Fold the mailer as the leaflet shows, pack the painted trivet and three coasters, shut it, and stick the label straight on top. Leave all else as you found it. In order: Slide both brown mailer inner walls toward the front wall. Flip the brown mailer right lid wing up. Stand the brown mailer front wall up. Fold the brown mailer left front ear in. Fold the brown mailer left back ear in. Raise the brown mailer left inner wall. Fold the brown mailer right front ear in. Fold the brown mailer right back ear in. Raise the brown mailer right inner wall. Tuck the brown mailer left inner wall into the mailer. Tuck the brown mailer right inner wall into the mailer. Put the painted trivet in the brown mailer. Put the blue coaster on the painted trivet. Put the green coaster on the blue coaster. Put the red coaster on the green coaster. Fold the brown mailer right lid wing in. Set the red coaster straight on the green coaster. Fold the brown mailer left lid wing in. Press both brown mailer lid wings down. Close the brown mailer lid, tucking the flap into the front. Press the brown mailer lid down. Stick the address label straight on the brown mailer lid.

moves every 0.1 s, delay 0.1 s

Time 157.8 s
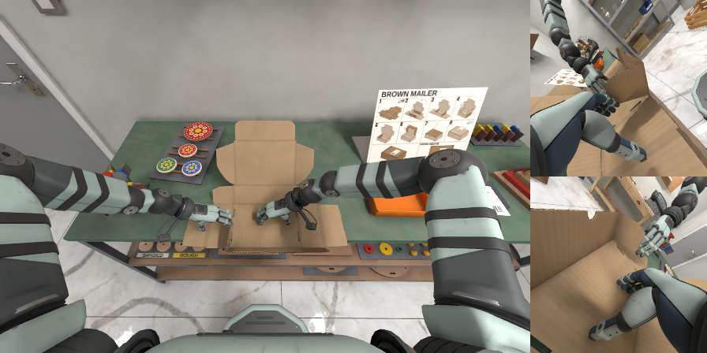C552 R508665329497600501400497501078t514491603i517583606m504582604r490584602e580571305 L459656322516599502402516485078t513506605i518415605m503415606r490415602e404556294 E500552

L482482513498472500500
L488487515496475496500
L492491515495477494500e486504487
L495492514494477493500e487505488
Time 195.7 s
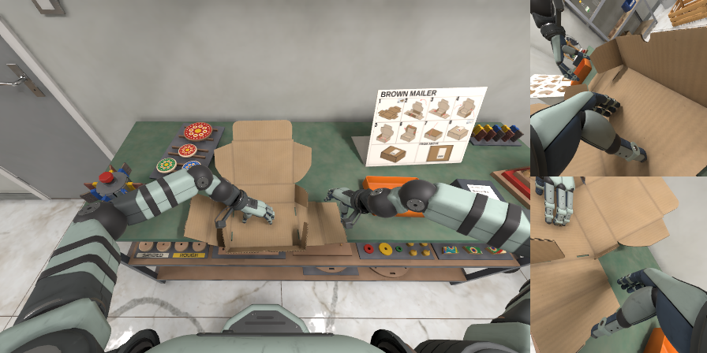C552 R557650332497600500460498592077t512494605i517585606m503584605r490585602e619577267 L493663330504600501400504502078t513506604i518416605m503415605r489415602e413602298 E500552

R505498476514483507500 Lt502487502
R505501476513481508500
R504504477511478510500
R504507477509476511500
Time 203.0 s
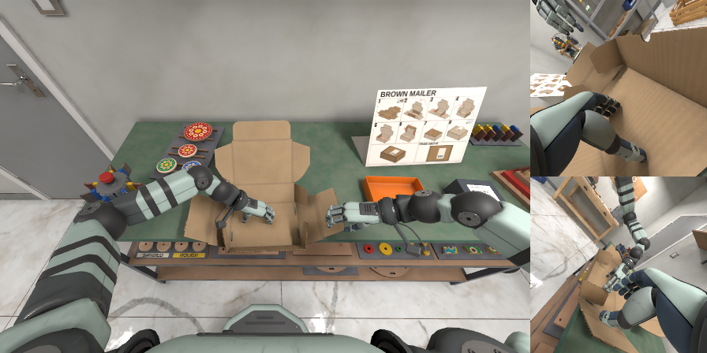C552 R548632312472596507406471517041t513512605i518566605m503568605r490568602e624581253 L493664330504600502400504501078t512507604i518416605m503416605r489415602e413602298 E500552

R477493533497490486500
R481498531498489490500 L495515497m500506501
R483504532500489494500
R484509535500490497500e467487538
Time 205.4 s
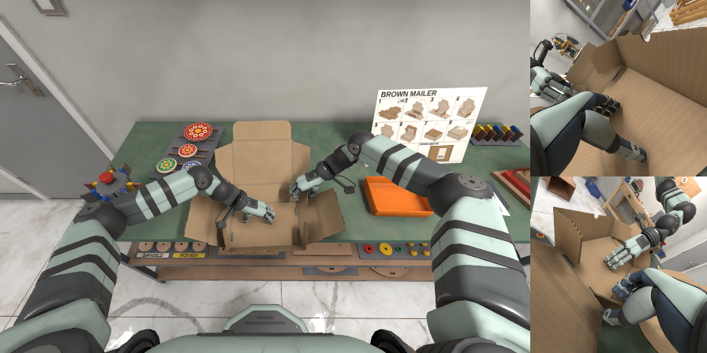C552 R532652346495600499401495485029t513518605i518560605m503560605r490561602e588582300 L494664330504600501400504501078t513506604i518416605m503416605r489415602e413602297 E500552

R498500500500503500500t500506500i500495500m500495500r500495500
R498500500500502500500t500506500i500495500m500495500r500495500
R498500500500502500500t500505500i500495500m500495500r500495500
R498500500500503500500t500506500i500494500m500495500r500495500
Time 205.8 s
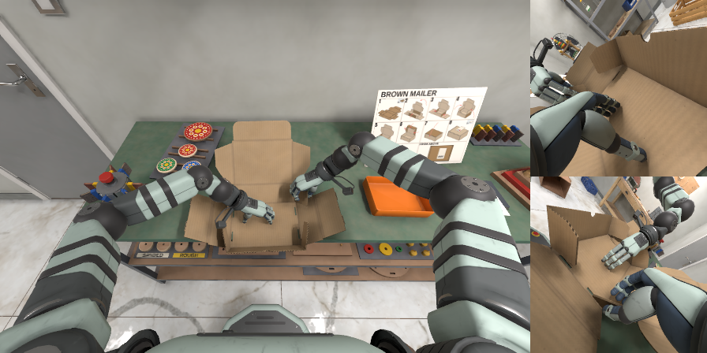C552 R531652346495600499401495489017t513524605i518554605m503554605r490555602e590583299 L494664330504600501400504501078t513506604i518416605m503416605r489415602e413602297 E500552

R498500499t500506500i500494500m500495500r500495500
R497501498500503500500t500506500i500494500m500494500r500495500
R497502497503506500500t500507500i500494500m500494500r500495500 Lm499506501
R498502495506509500500t500507500i500494500m500494500r500495500
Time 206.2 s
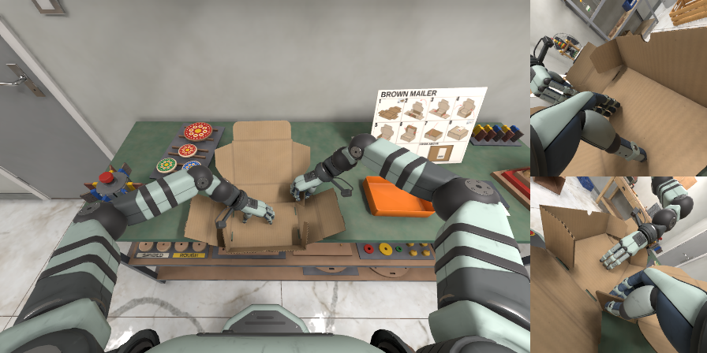C552 R530652346495600500400495494004t513530605i518547606m503548606r490549602e591584298 L494664330504600501400504501078t513506604i518416605m503416605r489415602e413602297 E500552

R498502492508511499500t500504499i500497499m500499499r500494500e522511482
R497503490509511499500t502516493i499493496m501496497r500497499e521513481
R497505490508511500500t504529484i499487492m501493495r501494497
R496505491508511500500t507536478i498483490m501490495r501491496 Lt500487502m500505501
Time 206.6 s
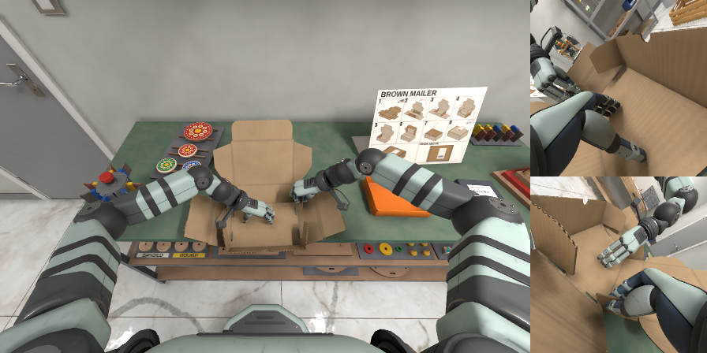C552 R529653343497599513400496508000t511532605i517542604m503546605r489548604e599588291 L494663330504600501400503501078t512506604i518416605m503416605r489415602e413602298 E500552

R495504493507513499500t507534480r501491496
R494504495506515498500
R493504496505516498500r502490496
R493505495505516498500t508533480i498485492 Lm500506502
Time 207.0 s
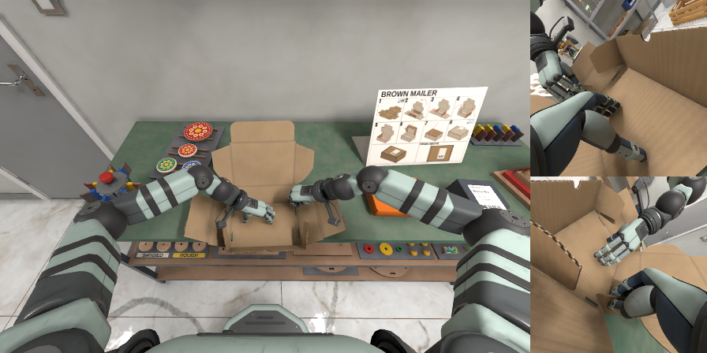C552 R527654340502597523404495527000t510533604i518541604m504546605r489550603e604591286 L494663330503600501400503501078t513506604i518416605m503415605r489415602e413602298 E500552

R493506496505517498500
R493507496505517498500
R492509497505517497500e490514504
R492511499504518497500e485516507
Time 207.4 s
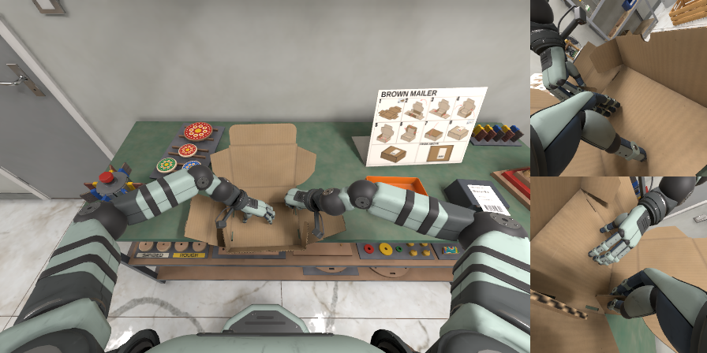C552 R524656339511595530412495548000t510533604i518541604m504546605r490550603e603594286 L494663330503600501400503501078t513506604i518416605m504415605r489415602e413602298 E500552

R492513501504519497500t510533480r500489495e481515510
R493513502504518497500e480513511
R497510503502511497500e486510507
Rr501491496 Lm500507501
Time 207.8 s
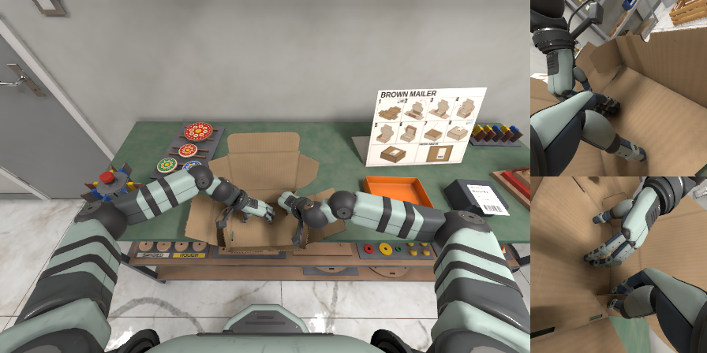C552 R520659339522592532426494567000t511534604i518541604m504545605r489549602e597600290 L494664331503600502400503501077t512505605i518416605m503415605r489415602e414602298 E500552

R504505502499502500500
hold
Rt509533480r501493497
R504507502 Lm500508501
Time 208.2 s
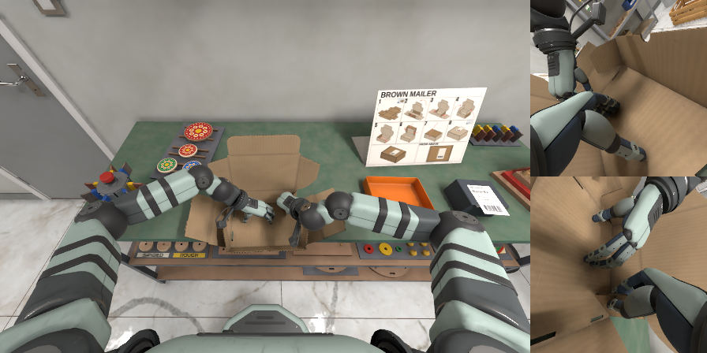C552 R520659339523592532427494568000t511534604i518542604m504545605r489549602e595601291 L494664331503600502400503501077t512505604i518416605m503415605r489415602e414602298 E500552

R504509502
R504511502
R504512503
R505512504
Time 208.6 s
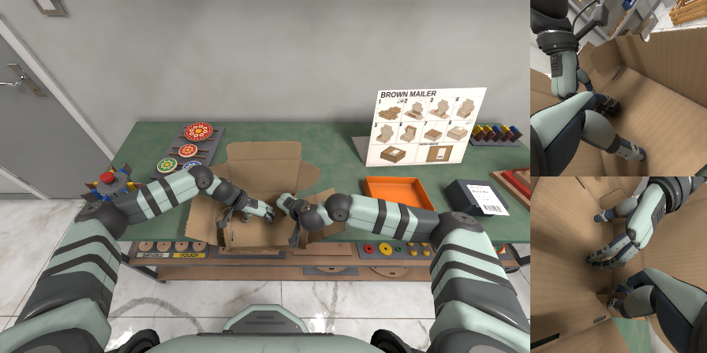C552 R519661339523592532427494568000t512534604i518542604m504545604r489548601e595601291 L494664331503600502400503501077t512505604i518416605m503415605r489415602e414602298 E500552

R505511504
R506512504i498483491r501496498 Lt501488501
Rt505533480r501498500 Lm501509501
hold
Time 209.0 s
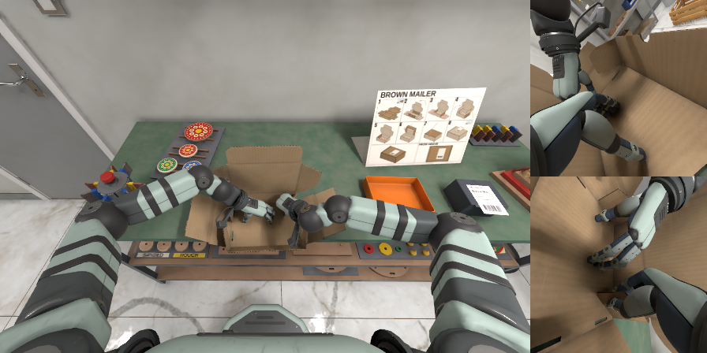C552 R519661340522592533427493568000t513534604i518543605m504545604r490547601e595602291 L494664331503600502400503501077t512505604i518416605m503415605r489415602e414602299 E500552

Lt502488502
hold
R506512504 L498495500498499501500
R506514504 L492482497496498503500m501510502
R506514503 L488471497497497501500t501498501m500503501
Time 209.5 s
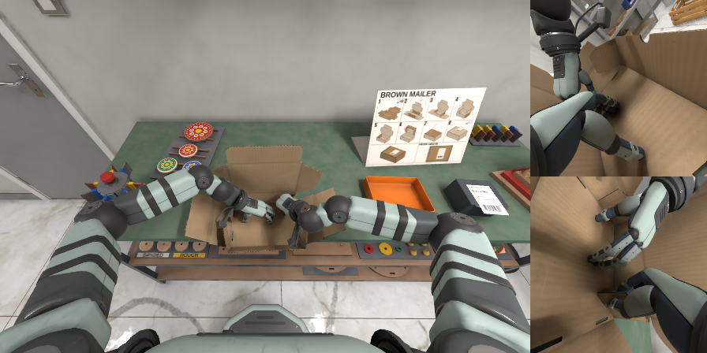C552 R519662340522592533428493569000t511535604i517543605m504545604r490548602e595602291 L493663330502600501400502500070t512500605i518416605m503419606r489415602e414601299 E500552

L484466496499497499500t500508499m500495499
L481466496500498498500t499510499m500493499e478488490
R506514501 L479470497500498497500t499508498m500494499
Ri499482490r500496499 L477474497499498497500
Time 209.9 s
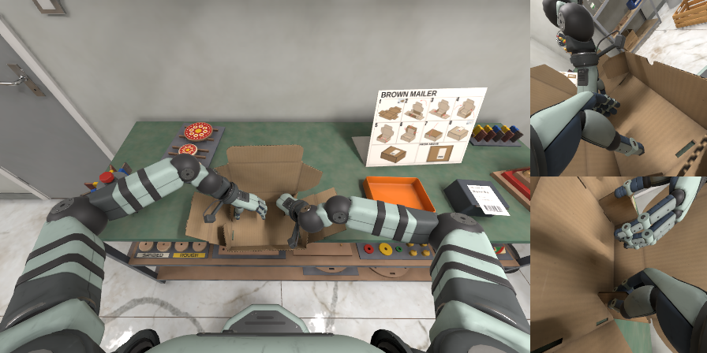C552 R519662340522592533428493569000t511535604i517543605m504545605r490548602e595602290 L487650328502600499400502497071t513501606i518416605m504419606r489415602e406595296 E500552

L474476494499499497500
R506515501 L472480488500497495500
L469483482501493491500
L465486478502491488500
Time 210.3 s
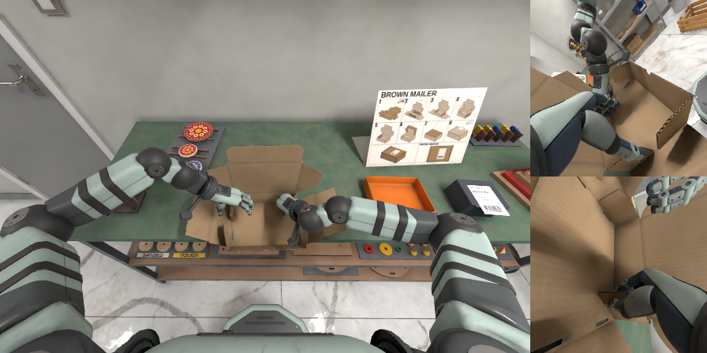C552 R519662340522592533428493569000t511535604i517543605m504545604r490547602e595602290 L475639325508600499401508493077t512505604i518416605m504416605r489415602e395590288 E500552

L462489476502490488500
L462493475502490488500
L463496476502490487500
L466502475503490486500
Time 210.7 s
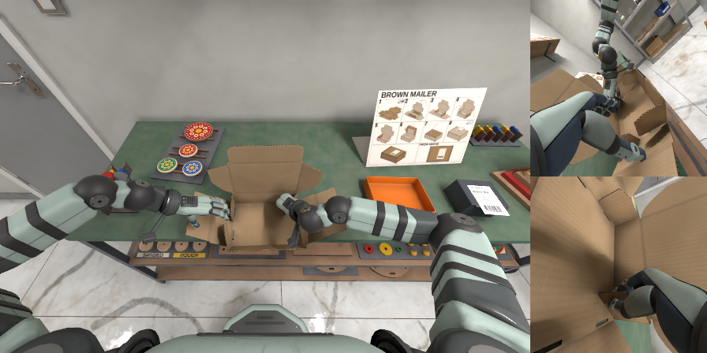C552 R520662340522592533428493569000t510535604i517543605m504545605r490547602e596602290 L460634315525597505405525480077t512505604i518416605m504416605r489415602e378585263 E500552

L469509473504490486500
L472517470505490485500
L475523468507489484500
L478529470507489484500
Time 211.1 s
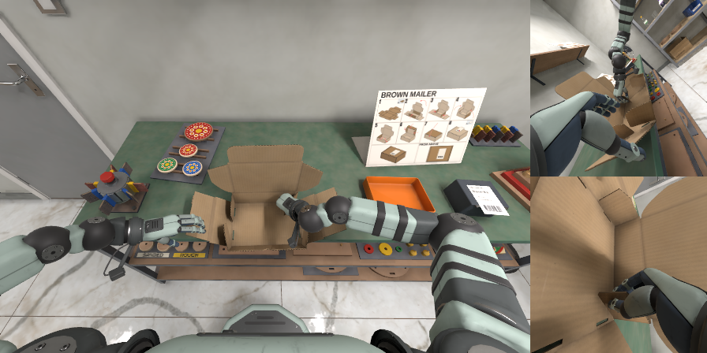C552 R520662340522592533428493569000t510535604i517543605m504545605r490547602e596602291 L447637303544589515417546469077t512505604i518416605m504416605r489415602e372574239 E500552

R506515501 L482534475507489484500
L486542482508491485500
R506516501 L490552490508493485500
L495555496509495486500e512572529
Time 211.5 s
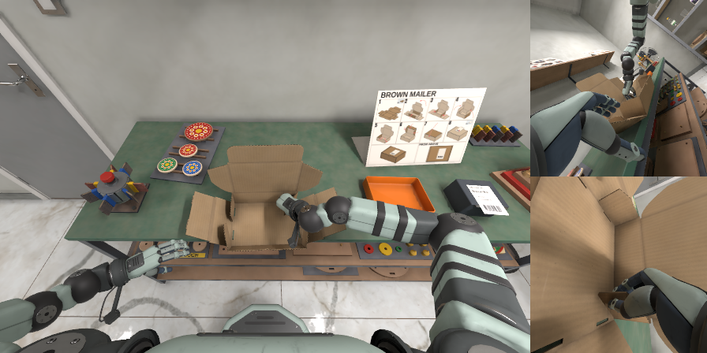C552 R520662340522592533428493569000t510535604i517543604m504545605r490547602e596602291 L438651293560574531435567464077t512505604i518416605m504416605r489415602e372577237 E500552

L501551500509496486500e523583519
L503540506507496488500e527572503
L502525518504497494500e521547499
L500514528
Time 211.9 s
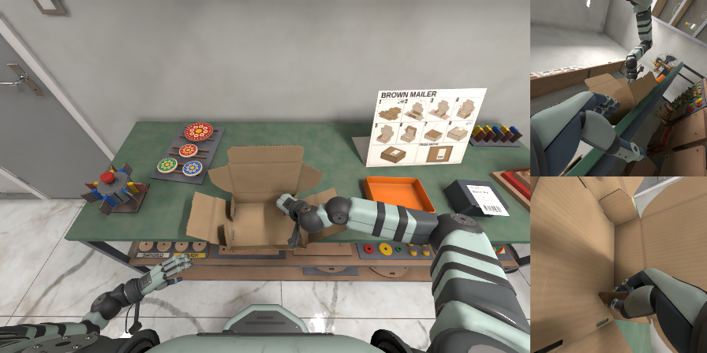C552 R520662340522592533428493569000t510535603i517543605m504545605r490547602e596602290 L437672292571556543453583470077t512505604i518416605m504416605r489415602e381607245 E500552

L501507534
L506500529497498496500
L513490516491494487500
L518478505486491480500
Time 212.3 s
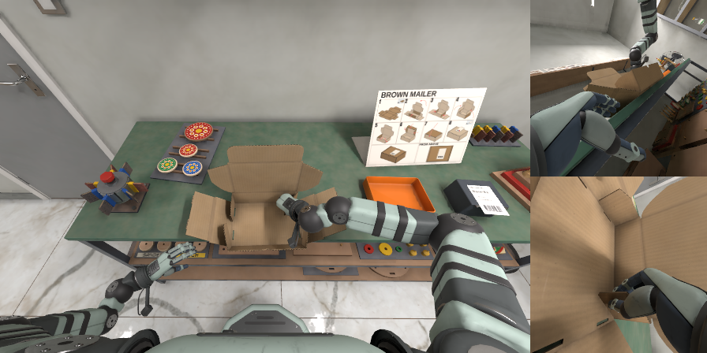C552 R520662340522592533428493569000t510535603i517543604m504545605r490547602e596602290 L438675303572553544457584469077t512505604i518416605m504416605r489415602e385615248 E500552

L521470501485490477500
L520469502486493477500
L519476502489497477500
L518482503492500477500
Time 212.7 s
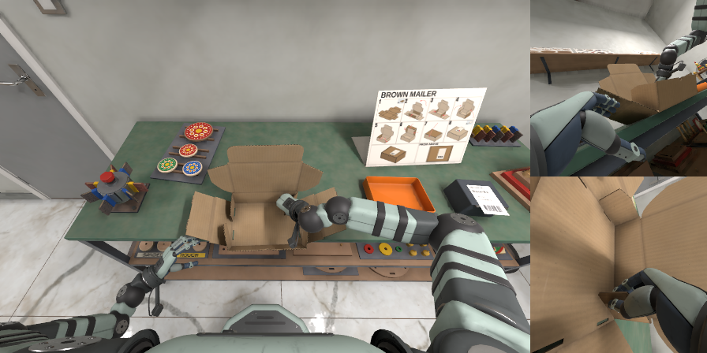C552 R520662340522592533428492569000t510535603i517543604m504545605r490548602e596602291 L446663304582538543489584447077t512505604i518416605m504416605r489415602e384615245 E500552

L519487502493501477500e515521494
L521489500494502477500e517523490
L523491498494502477500e520525487
L525494498496501479500e524526487
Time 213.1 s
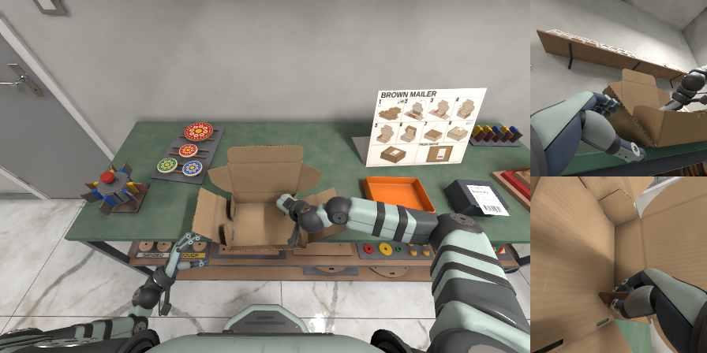C552 R520662340522592533428493569000t510535603i517543604m504545605r490547602e596602290 L454656304591512539516577438077t512505604i518416605m504416605r489415602e390622243 E500552

L527497497501500483500e531529487
L528499498505498486500i500500501e537531486
L528500500507498487500e542531486
L522499505506498490500e536523493
